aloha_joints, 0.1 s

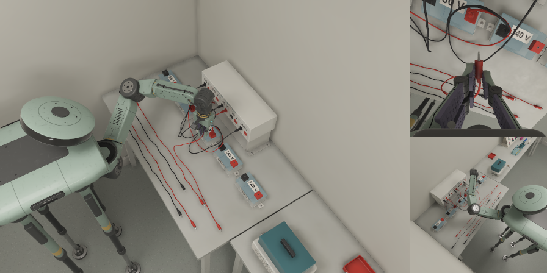R joints -45 115 74 96 -118 -102 -80, 688 -72 213, -1 0 -100, 39 -92 -1, 10. Torso joints 589. Base. Camera 164 -962 1669, 29 49 -82, 86 -52 0
[-0.790, 2.007, 1.284, 1.681, -2.052, -1.788, -1.404, 0.09, 0.589, 0.000, 0.000, 0.000]

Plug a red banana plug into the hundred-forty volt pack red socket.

[-0.631, 1.996, 1.336, 1.520, -2.001, -1.804, -1.244, 0.00, 0.589, 0.000, 0.000, 0.000]
